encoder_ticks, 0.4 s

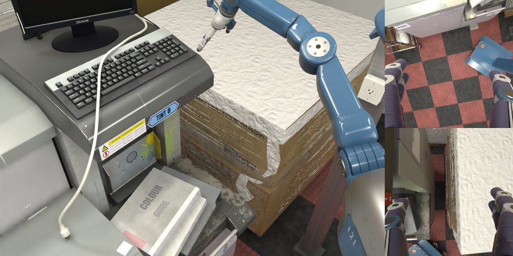R joints 164 59 38 -64 -75 89, 435 -824 1248, 25 -40 -88, -69 -72 13, 126, tips 0 -75 146, 12 74 147, -12 74 147. L joints 172 8 77 2 -84 26, 530 246 1358, 18 -17 -97, -87 -48 -7, 126, tips 0 75 145, 12 -74 147, -12 -74 147. Torso joints 764. Camera 540 389 1938, -1 -73 -69, -100 3 -1
3916,2721,2484,1321,1198,3058,126,0,-75,146,12,74,147,-12,74,147,4002,2143,2920,2071,1092,2348,126,0,75,145,12,-74,147,-12,-74,147,764

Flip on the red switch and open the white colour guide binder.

3910,2750,2483,1396,1226,3062,126,0,-75,146,12,74,147,-12,74,147,4001,2143,2920,2071,1092,2348,126,0,75,145,12,-74,147,-12,-74,147,764
